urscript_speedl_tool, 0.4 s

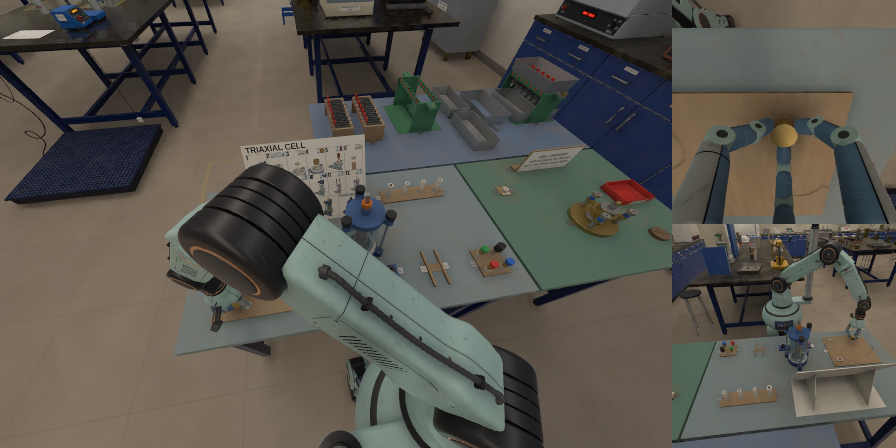R -299 693 192, 0 100 -1, -93 0 35, 27, tips 0 -21 146, 18 11 146, -19 11 146. Base. Camera 718, 0 82 57, 100 0 0

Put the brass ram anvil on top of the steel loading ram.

speedl(in_tool([-0.005, -0.003, -0.017, 0.00, 0.00, 0.00]), a=5)
rq_move(233)
set_thumb([0.000, 0.000, 0.000])
set_index([0.000, 0.000, 0.000])
set_middle([0.000, 0.000, 0.000])
set_base([0.000, 0.000, 0.000])
